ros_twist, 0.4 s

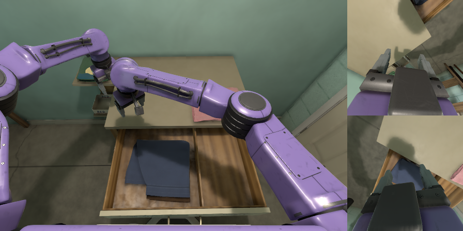R 528 169 989, 17 14 -97, 64 -77 0, 76. L 644 268 986, 0 -1 -100, -64 77 -1, 76. Base. Head 0 55. Camera 120 3 1515, 58 0 -82, 0 -100 0

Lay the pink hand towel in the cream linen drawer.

right_twist: {linear: {x: 0.002, y: -0.003, z: -0.002}, angular: {x: 0.00, y: 0.00, z: 0.00}}
right_gripper: {position: 0.076}
left_twist: {linear: {x: 0.002, y: -0.004, z: -0.001}, angular: {x: 0.00, y: 0.00, z: 0.00}}
left_gripper: {position: 0.076}
cmd_vel: {linear: {x: 0.053, y: -0.004}, angular: {z: -0.403}}
head: {pan: 0.00, tilt: 0.00}
